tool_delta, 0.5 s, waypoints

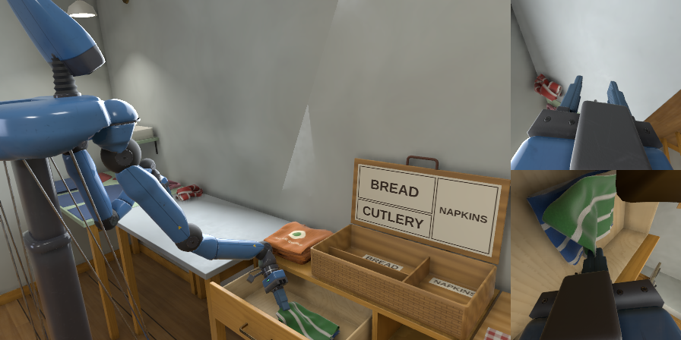R 46 834 1128, 29 67 -69, 48 -72 -50, 3. L -508 616 1770, 18 91 38, -68 39 -62, 49. Base. Camera 1547, -2 27 96, 100 7 0

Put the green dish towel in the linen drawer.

R501466512497502501502 L500500500
